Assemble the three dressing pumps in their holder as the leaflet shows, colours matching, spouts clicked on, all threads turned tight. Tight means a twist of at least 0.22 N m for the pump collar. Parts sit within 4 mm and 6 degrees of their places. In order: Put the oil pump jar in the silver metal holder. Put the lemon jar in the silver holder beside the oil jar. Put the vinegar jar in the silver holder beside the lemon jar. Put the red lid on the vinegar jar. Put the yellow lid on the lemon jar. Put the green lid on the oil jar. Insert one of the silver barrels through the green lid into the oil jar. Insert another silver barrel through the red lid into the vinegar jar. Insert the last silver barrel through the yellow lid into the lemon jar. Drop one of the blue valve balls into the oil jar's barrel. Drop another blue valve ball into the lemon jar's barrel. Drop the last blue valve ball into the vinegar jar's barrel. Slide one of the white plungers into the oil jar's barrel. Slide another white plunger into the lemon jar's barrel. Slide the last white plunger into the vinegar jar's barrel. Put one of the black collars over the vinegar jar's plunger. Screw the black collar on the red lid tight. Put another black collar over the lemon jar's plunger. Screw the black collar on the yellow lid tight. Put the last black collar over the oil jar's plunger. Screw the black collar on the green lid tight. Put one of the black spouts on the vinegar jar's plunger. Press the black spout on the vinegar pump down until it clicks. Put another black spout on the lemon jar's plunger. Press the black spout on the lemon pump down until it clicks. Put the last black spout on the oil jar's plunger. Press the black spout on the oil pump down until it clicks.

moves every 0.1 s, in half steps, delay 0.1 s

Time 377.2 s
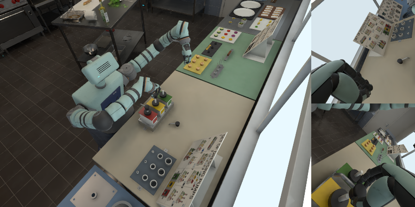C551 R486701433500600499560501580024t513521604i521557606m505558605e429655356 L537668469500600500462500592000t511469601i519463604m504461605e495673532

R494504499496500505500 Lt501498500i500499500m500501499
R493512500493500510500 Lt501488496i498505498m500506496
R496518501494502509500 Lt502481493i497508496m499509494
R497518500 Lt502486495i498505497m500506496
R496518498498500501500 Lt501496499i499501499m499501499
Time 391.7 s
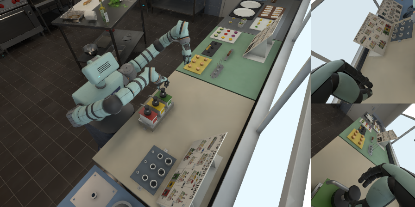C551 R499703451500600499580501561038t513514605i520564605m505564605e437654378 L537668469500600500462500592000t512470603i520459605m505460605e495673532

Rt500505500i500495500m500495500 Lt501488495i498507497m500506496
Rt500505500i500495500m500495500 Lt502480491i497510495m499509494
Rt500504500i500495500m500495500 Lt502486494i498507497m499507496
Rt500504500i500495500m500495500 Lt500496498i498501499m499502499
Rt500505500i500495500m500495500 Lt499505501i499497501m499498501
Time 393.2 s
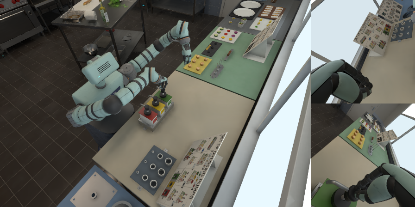C551 R499703451500600499580501561000t513534605i520542606m506543606e437654378 L537668469500600500462500592000t513466602i520460605m505461604e495673532

R498506501t502516494i498492497m499492496
R497508500t501512495i498494497m499494497 Lt500498499i500502499m500501499
R496512498t500502499i499499499m500499499 Lt501488495i499505497m500506496
R496518498t501508497i498497499m500496498 Lt502480492i497508496m499509494
R499520498t503519491i497492496m499491495 Lt502485494i498505497m500506496
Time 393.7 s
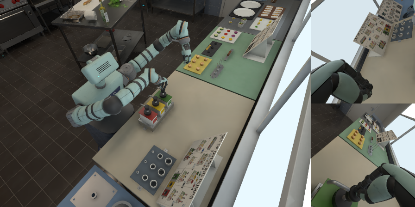C551 R498704452500600500580500560000t512536604i519540605m505541604e437655377 L536668469500600500462500592000t512467602i518463604m505462603e495673532

R502522499t504523489i497490495m499490494 Lt502494498i500501499m499501499
Lt501503501i502497501m499497502
Lt500505501
R500516497
R499508498e500498503 Lt500498499i500502499m500501499
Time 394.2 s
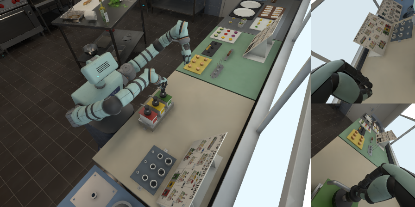C551 R499704452500600500580500561000t512538603i518541605m505540604e438655377 L537668469500600500462500592000t513470603i520459605m505460605e495673531

R499504498 Lt501488496i498506497m499506497
R498502497 Lt502481492i497509495m499509494
Lt502486495i498506497m500506496
Lt501496499i499502499m500501499
Lt500506502i500498501m500497502
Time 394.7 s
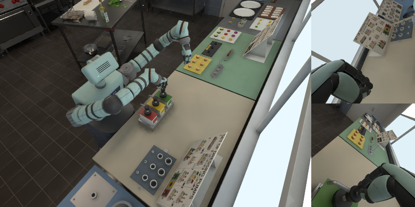C551 R499704452500600500580500561000t512538603i518540605m505540604e437654377 L537668469500600500462500592000t513465601i520461604m505462603e495673532

Lt499506502
R497498500t504519490m499491495
R497480500t502509496i500499499m500500499
R492460496500496500500t501487501i502516502m501518502 Lt501493498i498504499m500503498
R465446483500486500500t500471502i502525501m501529502 Lt502484493i497508496m499508495
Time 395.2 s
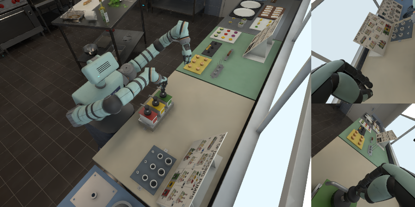C551 R499702452500600499579501561000t513538603i519544606m505542604e437653378 L537668469500600500462500592000t513470603i520460605m505460605e495673532

R436442470502476499500t500470502i501524500m501522501 Lt503481492i496510495m499509494
R424444464502468499500t500480500i500516499m499515499 Lt501491497i498505498m499504498
R427450464498466501500 Lt499500500i499500500m499499500
R439456470498472501500 Lt499506502i499498501m500497502
R452462478500478503500 Lt499505501
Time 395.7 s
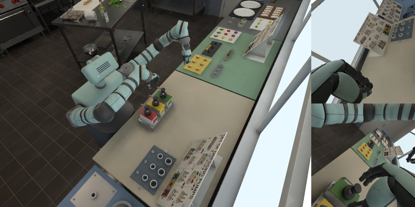C551 R481686443502600500560499580049t513508605i520570606m505570605e429651362 L537668469500600500462500592000t513468603i520460605m505461604e495673532

R464472484500486503500 Lm500499501
R473480490500492503500e489496488 Lt500497499i499502499m500501499
R482488493e494496495 Lt501488495i498506497m499506496
Re499500498 Lt503480492i497510495m499509494
R497498500500500500500 Lt503485494i498507496m500507496
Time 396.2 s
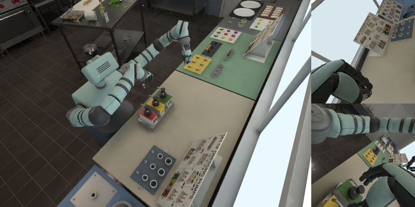C551 R475682440500600500554500584050t513508604i520571606m505571605e426649359 L537668469500600500462500592000t512466602i518461604m504462603e495673532

Lt501496499i500503499m500502500
Lt500501500i502501500m500499501
Lt500507501i501493502m500491502
Lt499518502i503480503m501478503
Lt499525502i502472501m501471502
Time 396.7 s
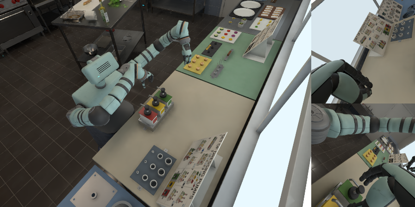C551 R476682441500600500554500584050t513508604i520571606m505571605e426649359 L537668469500600500462500592000t513469602i520457606m505457605e495673532

Li500477499m500479500
Li498486498m500487499
Lt501504500
hold
hold
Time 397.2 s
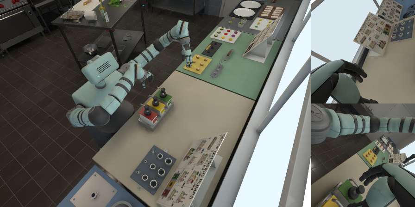C551 R476682441500600500554500584050t513508604i520571606m505571605e426649359 L537668469500600500462500592050t512492604i520429605m505429606e495673532

hold
hold
hold
hold
hold
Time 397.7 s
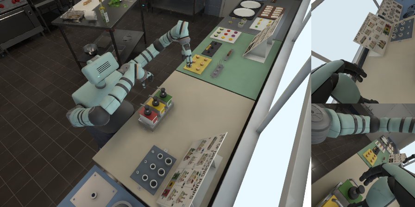C551 R476682441500600500554500584050t513508604i520571606m505571605e426649359 L537668469500600500462500592051t512492604i520429605m505429606e495673532

hold
hold
hold
hold
hold
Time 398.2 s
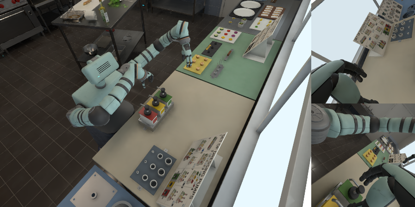C551 R476682441500600500554500584050t513508604i520571606m505571605e426649359 L537668469500600500462500592051t512492604i520429605m505429606e495673532

done
